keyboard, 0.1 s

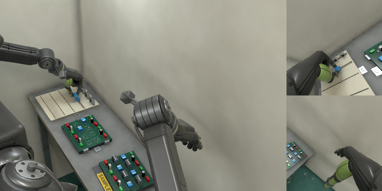R 111 631 616, 0 100 0, 74 0 68, 96, tips 15 -12 123, 21 106 124, 4 106 125, -13 107 122, -28 104 102. L -249 881 1196, -1 100 0, -81 -1 -59, 3, tips 15 -34 124, 17 -58 126, 6 -45 63, -10 -42 56, -22 -41 51. Base. Camera 940, 3 59 81, 100 -6 0

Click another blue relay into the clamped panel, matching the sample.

L> d9 s25 x3
